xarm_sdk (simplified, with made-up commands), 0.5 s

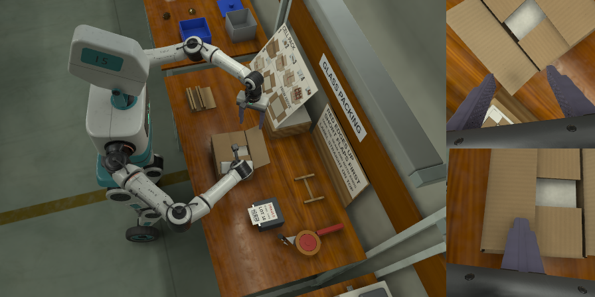R 489 -140 973, -7 51 -85, 100 4 -6, 0. L 588 17 1062, 5 -14 -99, -90 43 -11, 79. Base. Camera 339 -853 2454, 7 47 -88, 100 -7 5
right.set_servo_cartesian([489.2, -139.6, 973.3, -176.0, -31.1, 90.4])
right.set_gripper_position(0)
left.set_servo_cartesian([587.8, 17.2, 1061.9, -173.7, -6.0, -116.2])
left.set_gripper_position(526)
base.move(0.0, 0.0, 0.0)

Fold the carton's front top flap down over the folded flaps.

right.set_servo_cartesian([489.3, -140.2, 972.2, -176.1, -31.0, 90.3])
left.set_servo_cartesian([612.9, 40.4, 1046.1, -177.6, -12.1, -94.5])
